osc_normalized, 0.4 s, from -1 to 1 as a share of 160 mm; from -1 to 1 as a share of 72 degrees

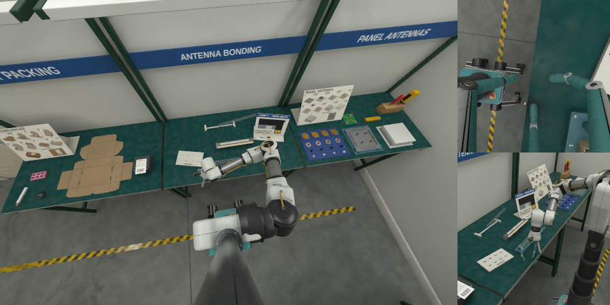R 352 123 23, -3 22 -98, 93 -36 -11, 69, tips 0 -41 199, 35 21 199, -36 21 200. Base. Camera 39 -14 1160, 41 -6 -91, -16 -99 0

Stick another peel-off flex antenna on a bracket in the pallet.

[0.018, -0.001, 0.108, 0.000, 0.000, 0.000, 0.35, 0.000, 0.051, 0.000, -0.045, -0.027, 0.000, 0.052, -0.025, 0.000, 0.000, 0.000, 0.000]
